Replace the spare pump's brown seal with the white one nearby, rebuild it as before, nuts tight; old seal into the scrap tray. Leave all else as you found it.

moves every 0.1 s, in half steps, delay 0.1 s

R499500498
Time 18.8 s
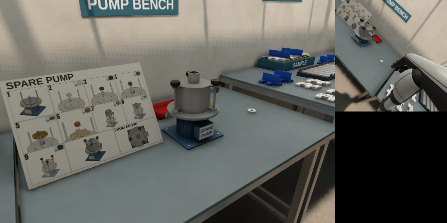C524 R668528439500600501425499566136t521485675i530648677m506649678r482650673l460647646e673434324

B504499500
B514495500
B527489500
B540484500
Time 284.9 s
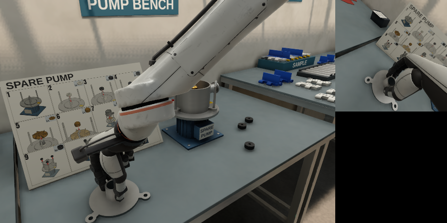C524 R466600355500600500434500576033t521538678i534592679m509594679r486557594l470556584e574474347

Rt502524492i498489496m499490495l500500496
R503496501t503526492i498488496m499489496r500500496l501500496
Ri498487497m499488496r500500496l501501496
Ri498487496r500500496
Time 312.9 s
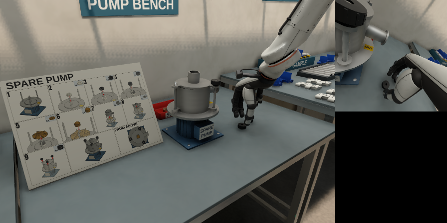C524 R573596445500600500489500599048t521532677i534601678m509602678r486557594l470556584e620441382

R502534499
R502532499
R500522500
hold
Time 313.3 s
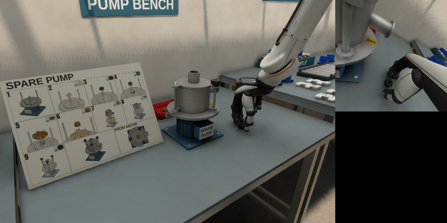C524 R573603445500600499489501599048t521532677i534601678m509602678r486557594l470556584e614444386

hold
Rt501506500i500494500m500494500
Rt501511500i500489500m500488500
Rt501513500i500488500m500487500
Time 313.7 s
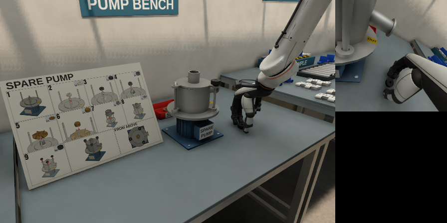C524 R573604445500600500489500599044t521533677i534598678m509599678r486557594l470556584e614445387

Rt500513500i500487500m500487500
R502502499502500499500t500511500i500494500m500494500
Rt500502499i500498500m500499499
Rt501509497i499498499m499497498r500500499l500500499
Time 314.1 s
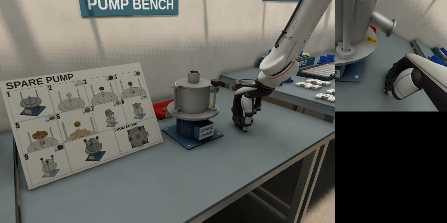C524 R573603445500600499489501599025t521541678i534586679m509588679r486557594l470556584e614445386

Rt501516494i499494497m499493496r500500496l500500496
Rt502521494i498492497m499490496l501500496
Rr500500496l501501496
Ri498491497m500490496r500500496l501501496
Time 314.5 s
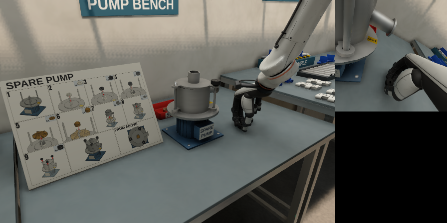C524 R573604445500600500489500599022t522543676i534586678m509587678r486557590l470556581e614445387

Rt501519495r500501496
Rr500501496l500501497
Rr500501496l500501497
hold
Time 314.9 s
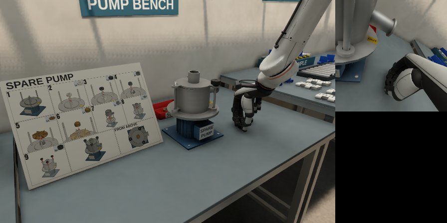C524 R573604445500600500489500599022t522543677i533586678m509587678r486557585l470557577e614445387

R502496499r500501496l500501497
R502486499
R502468499500496500500
R502450499500492500500t500519495r499502498l500501499
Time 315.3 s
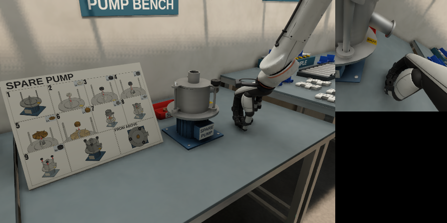C524 R573602445500600500488500599022t522543677i533586678m509587678r486558581l469559573e614444386

R503430501500488500500
R503414501500482500500
R502410499500480500500
R500414500500480500500
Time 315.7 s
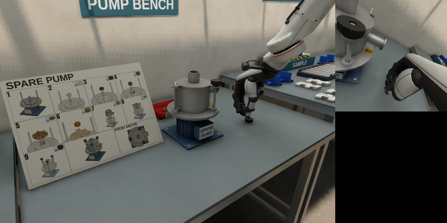C524 R573586445500600500478499597022t521543677i533586678m509587678r486560580l469560573e627438377

R500422500499482498500
R498430501497484499500
R494434501497484499500
R493438504498484501500
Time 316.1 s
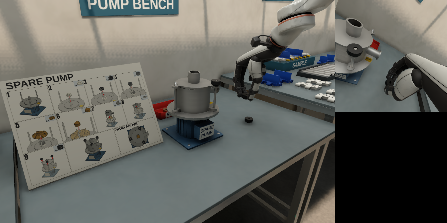C524 R573569445500600500465500594022t521543677i533586678m509587678r486560580l469560573e641434365

R484436504500482500500
R471436505500480500500
R461436506497480499500
R444440513497478499500
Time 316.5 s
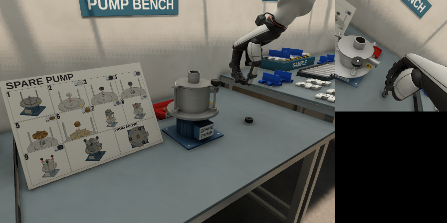C524 R568555446500600501453499588022t521543677i533586678m509587678r486560580l469560573e647433358

R426446517498476501500
R411456520498476501500
R403464520500476500500
R401472521500478500500
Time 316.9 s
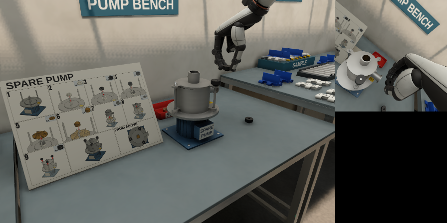C524 R551544450501600500438500579022t521543677i533586678m509587678r486560580l469560573e643433362

R399474522499480503500
R403482522499478503500
R405490521499476503500
R427510514501478502500
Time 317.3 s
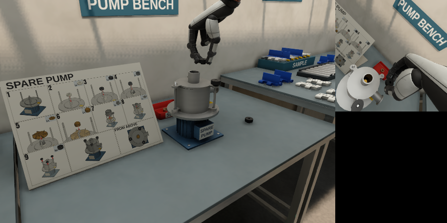C524 R530539454501600500426501568022t521543677i533586678m509587678r486560580l469560573e631436372

R457530508502482504500
R484538504500488504500
R499530503500494504500
R504518500
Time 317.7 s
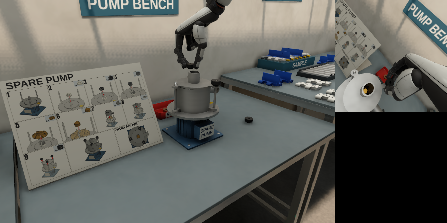C524 R521545456501600500419501558022t521543677i533586678m509587678r486560580l469560573e623439379

hold
hold
hold
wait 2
R504498498500498500500
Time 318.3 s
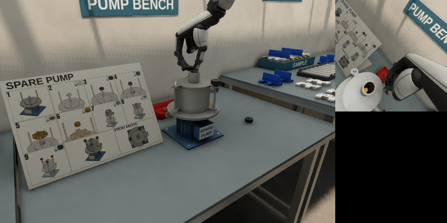C524 R521547456500600500419500558022t521543677i533586678m509587678r486560580l469560573e622439380

hold
hold
R501506497t499519495r500502499
R501512497
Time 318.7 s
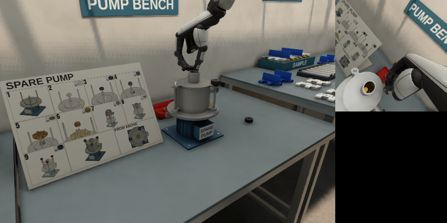C524 R521547456500600500418500557022t521543677i533586678m509587678r486560580l469560573e623439380

R504518498
R502518499
R504522498
R503516496
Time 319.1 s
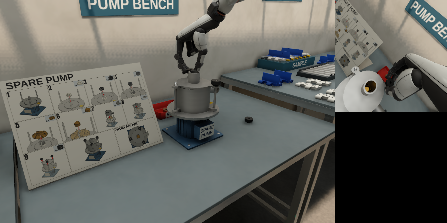C524 R521550456500600500418500557022t520543677i533586677m509587678r486561579l469560573e621440381

R503508496
hold
Rt502519494i499493498
hold
R503508496499502498500
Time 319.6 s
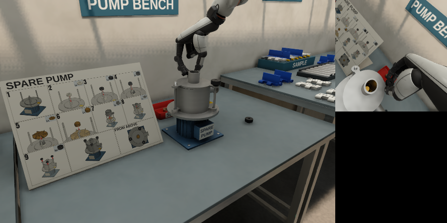C524 R521551456500600501418499557022t519543677i533585677m509587678r486561579l469560573e621440381

R503508496499514498500
R503508496500526500500
R503508496500532500500
R503508496499534498500
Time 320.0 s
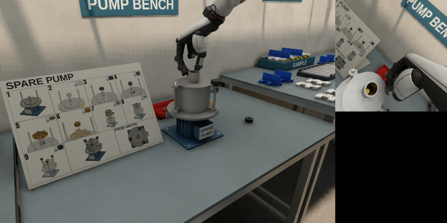C524 R521552456499600500426499567022t519543676i533585677m509587678r486561579l469560573e621440380

R504508498499532498500t503519495
R503506496501532497500
R503506496501538497500
R504506498502550499500
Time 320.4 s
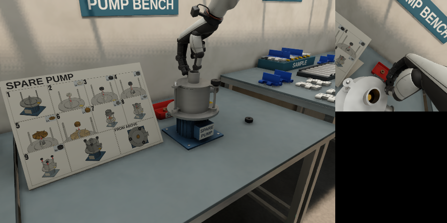C524 R521552456500600500445500583022t520543676i533586677m509588678r486561579l469560573e619440378

R504506498502560499500
R504504498501558497500t502515496i499493498m499491497
R504502498501538497500t501506499i500497499m500497499
R503498496499516498500t499500500i500501500m500501500
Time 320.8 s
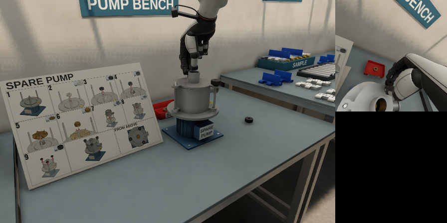C524 R521552456499600500481500598022t520543676i534586678m509588678r486561579l469560573e614442378

R504496498t500499500
Rt500498500i499501500m500501500
Rt500498500i500502500m500502500
Rt500495500i500506500m500505500r500499501l500499501
Rt501490500i500513500m500512500r500498506l501497504
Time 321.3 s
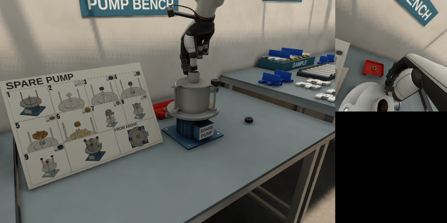C524 R521551456500600500485500599027t520541677i534589678m509591678r486561579l469560573e613443378

Rt501492500i500512500m500510500r500498505l502496506
Ri500507500m500506500r500498509l501499506
Rr500499506l500499503
R502498499r500500505l500500502
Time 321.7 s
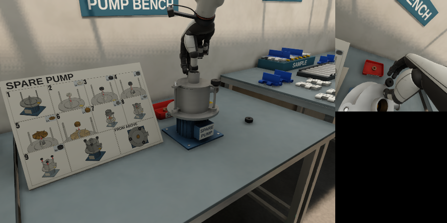C524 R521551456500600500485500599048t521532677i534602678m509602678r486559586l470556578e613443378

R503498501r500500503l500500502
R501498511r500500503l501500502
R497500526l501500502
R481500530r500499502l501500502
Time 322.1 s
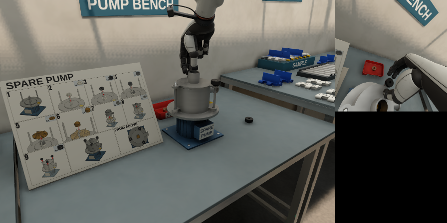C524 R521551457500600500485500599048t521532677i534601678m509602678r486558591l469556581e612443378

R468498525l500500502
R471498532t502505500r500499501l500500502
R486498543t502509499
R512498546t500511499
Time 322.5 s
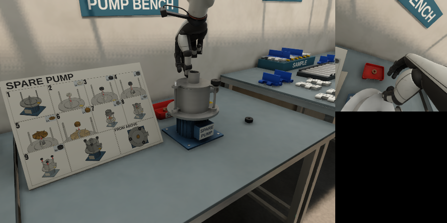C524 R515552462501600499485501599056t522524677i534601678m509602678r486557593l469556583e607447382

R534498537t497511499
R548498516t493507499
R553498494t490502499
R539500467t491496500
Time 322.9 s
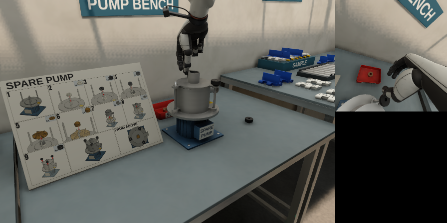C524 R519551470500600500485500599040t527540676i534601678m509602678r486557594l469556584e609446385

R519502453t494492501
R492502453t498490501
R470500462t501488502
R456500484t506490502
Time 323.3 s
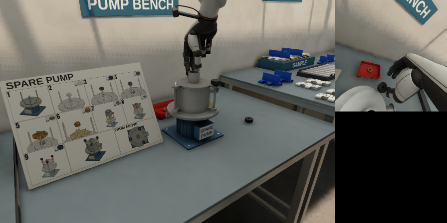C524 R524552463500600500485500599042t513538675i534601678m509602678r486557594l469556584e613443380

R451498505t510495502
R465498529t512502501
R483498542t510508500
R511500544t506512499
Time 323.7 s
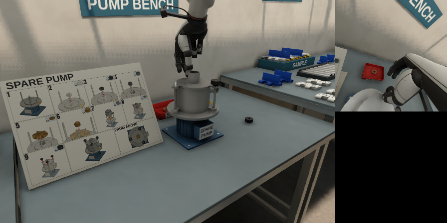C524 R515552463501600500484501599060t520520678i534601678m509601678r486557594l469556584e607447382

R534498537t501513498
R548496516t495511498
R552498492t491506499
R540502469t489498501
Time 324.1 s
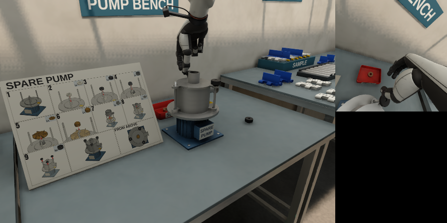C524 R519551470500600500485500599042t532538675i534601678m509602678r486557594l469556584e608447385

R521504453t490492502
R494504452t493487503
R470502457t498484503
R454502480t505484503
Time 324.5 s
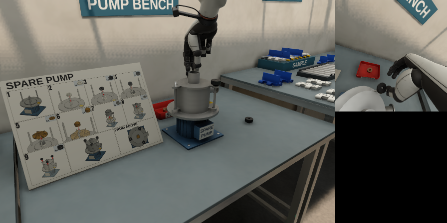C524 R524552463500600500485500599038t514542674i534601678m509601678r486557594l469556584e613443381

R452500502t511491502
R464500527t512499501
R483498542t510506500
R511498544t506510499
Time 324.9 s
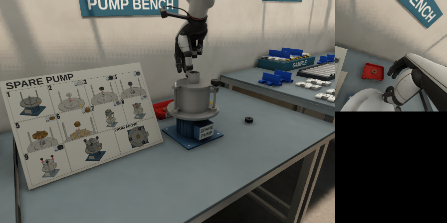C524 R515552462501600500484501599060t519520678i534601678m509601678r486557594l469556584e607447382

R534498537t501512499
R548496516t495512498
R554498495t491510499
R546498472t484503500
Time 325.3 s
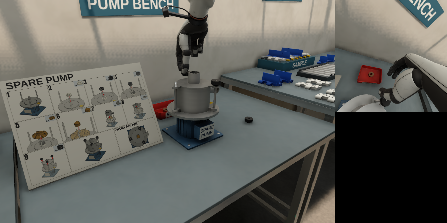C524 R518552469500600500486500599047t538533676i534601678m509601678r486557594l469556584e608447384

R528500453t485493501
R495504446t489486502
R468504454t495483503
R451502478t501484503
